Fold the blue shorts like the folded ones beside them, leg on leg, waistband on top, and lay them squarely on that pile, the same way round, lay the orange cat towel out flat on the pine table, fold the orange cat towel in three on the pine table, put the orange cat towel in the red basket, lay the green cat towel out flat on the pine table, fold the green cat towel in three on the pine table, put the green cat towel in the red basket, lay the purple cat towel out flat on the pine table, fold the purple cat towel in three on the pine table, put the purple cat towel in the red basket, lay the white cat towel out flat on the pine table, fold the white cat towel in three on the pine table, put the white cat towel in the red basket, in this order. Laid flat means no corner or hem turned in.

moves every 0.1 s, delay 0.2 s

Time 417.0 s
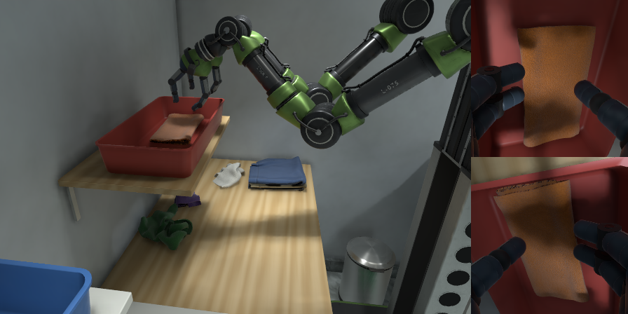C526 R472568521469595504592531478038t500472645i512527646m488527646e571578519 L466568479469595505406468512043t500531645i512471646m488470646e560575444

R553496496500501505500t500513497i500490498m500490498 L549496482501498504500
R555497496501501505500t500494502i500503501m500504501 L551497481502498504500
R554498496501501504500 L551498480502497504500
R552500497500501504500t500491502 L551500479502497504500
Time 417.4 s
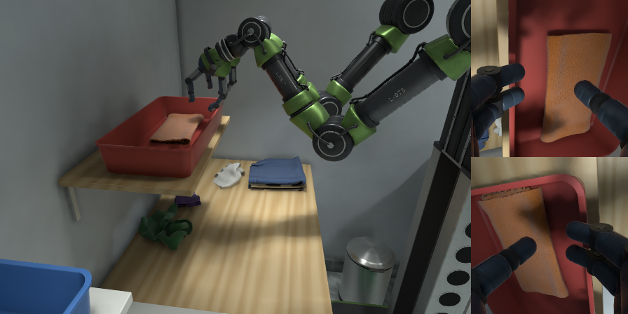C526 R486567520464593505591536477021t500482643i512521645m488520645e578584519 L479567475464593505407464510043t500531645i512471646m488471646e567582442

R548504497500501503500 L549504477502496504500
R544510497500502502500m500501500 L547510476502495503500
R538521497 L541520476502495501500
R533532498500501499500 L536530477502495500500
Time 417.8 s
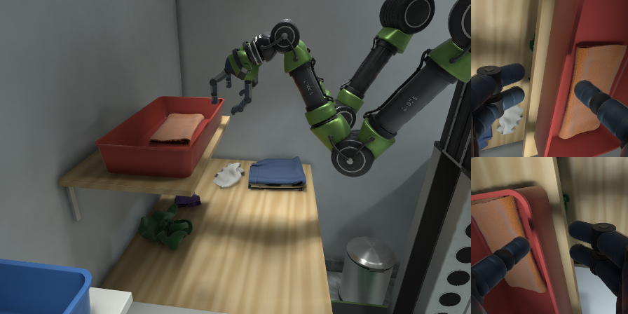C526 R503568519460591506588541476034t500474645i512525646m488525647e591592518 L496567468459591506409458505043t500531645i512471646m488471646e579591438

R527542498499501498500 L529539479502495499500
R522547498499501497500 L525543481502494499500
R516549499 L523545483502494499500
R512550499500500498500 L523546483502495500500
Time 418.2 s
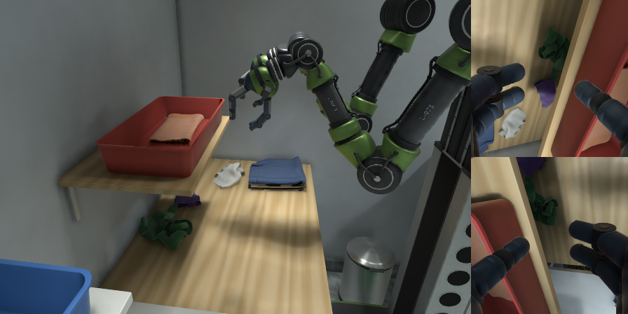C526 R514581519461592506588539474035t500474645i512525646m488525647e610600520 L508580459458591506409458498043t500531645i512471646m488471646e598600427

R507550499500500498500 L524546484502495500500
R503550498499500497500 L526545484502495500500
R500550496 L526544484502495500500
R497550494499500498500 L526545485502496500500
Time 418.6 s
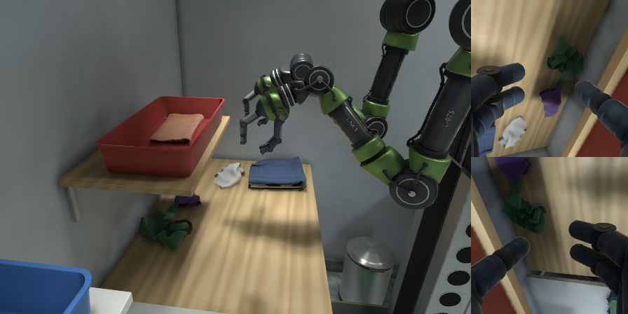C526 R517596518463593506589537474035t500474645i512525646m488525647e621602521 L515593455458591506409459491043t500531645i512471646m488471646e611603420

R495551492500500498500 L525545486502496500500
R493551491500500498500 L525546487502496499500
R491551490500500498500 L523545487502495499500
R489550489500500498500 L522544488502496500500
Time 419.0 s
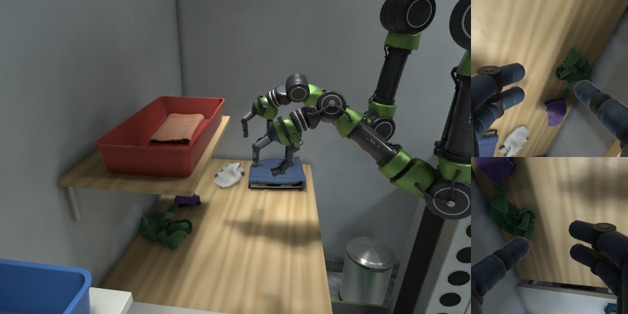C526 R516614516466594505590534474035t500474645i512525646m488525647e628603522 L524609450458590506410459486043t500531645i512471646m488471646e628603410

R488545489500500498500 L520540490502496500500
R487539490 L518535492502497500500
R489530492499500499500 L513527494
R491522495 L510519496501498500500
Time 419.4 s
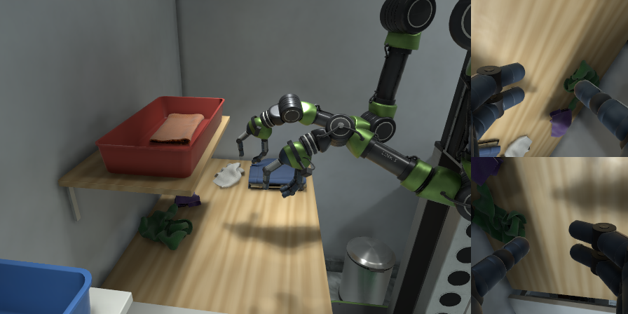C526 R512630513469595505591531474035t500474645i512525646m488525647e628603522 L531624446458591506411460480043t500531645i512471646m488471646e640601402

R495513497 L506511497
hold
hold
hold
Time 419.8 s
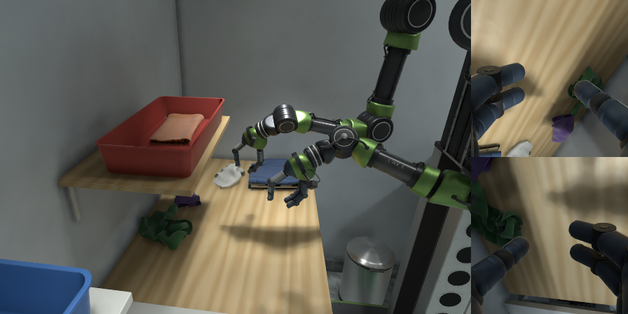C526 R509638511470595504591530473035t500474645i512525646m488525647e625603522 L533630444458591506411460478043t500531645i512471646m488471646e644599399

L501500500
R501502500e500503500 L501503500e499504500
R501508500e500509500 L501509500e499509500
R501516500e500517500 L501516500e499517500
R501523500e500523500 L501523500e500523500
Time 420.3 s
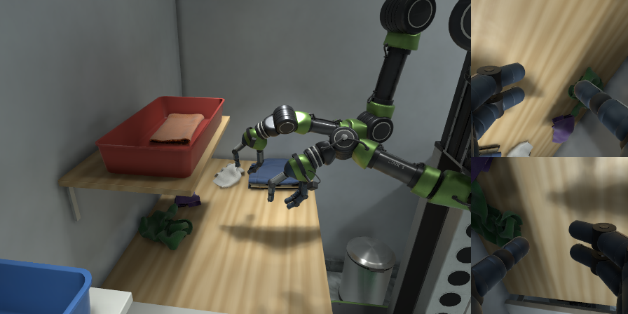C526 R509639511469595504591531473035t500474645i512525646m488525647e625603522 L534631444458591506411460478043t500531645i512471646m488471646e644599399

R501529500e500526500 L501529500e500526500
R501532500e501527500 L501532500e500527500
R501530500e500527500 L501530500e500527500
R502527500e500527500 L501527500e500527500
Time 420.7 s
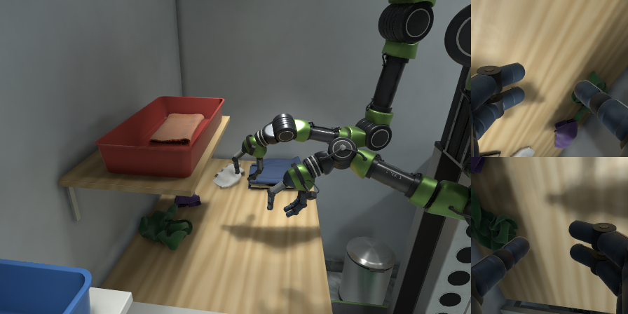C526 R509649511469595504591531473035t500474645i512525646m488525647e626612522 L533641444458591506411460478043t500531645i512471646m488471646e644608398

R501526500e500527500 L501526500e500527500
R501526500e500527500 L501526500e500527500
R501526500e499527500 L501526500e500527500
R501525500e499527500 L501525500e500527500
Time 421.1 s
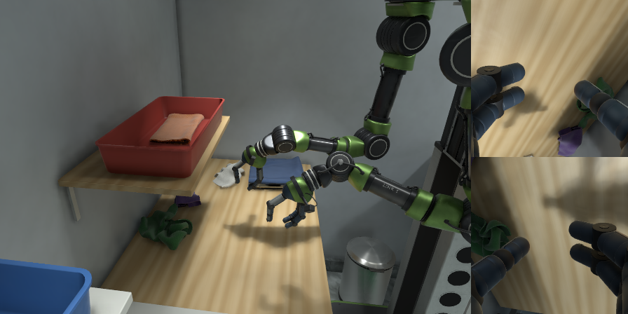C526 R509657511469595504591531473035t500474645i512525646m488525647e626619522 L533649444458591506411460478043t500531645i512471646m488471646e645615398

R501526500e500527500 L501526501e500527500
R501526500e500527500 L501526501e500527500
R501526500e500527500 L501526500e500527500
R501526500e500527500 L501526500e500527500
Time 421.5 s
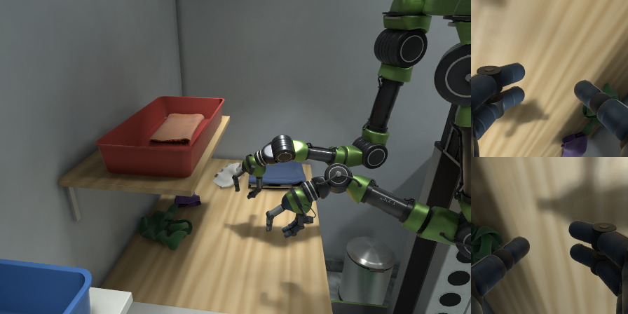C526 R509667511469595504591531473035t500474645i512525646m488525647e626631522 L534660444458591506411460478043t500531645i512471646m488471646e644627398

R501525500e499527500 L501525500e500527500
R501521500e499527500 L501521500e499527500
R501515500e499521500 L501515500e499522501
hold
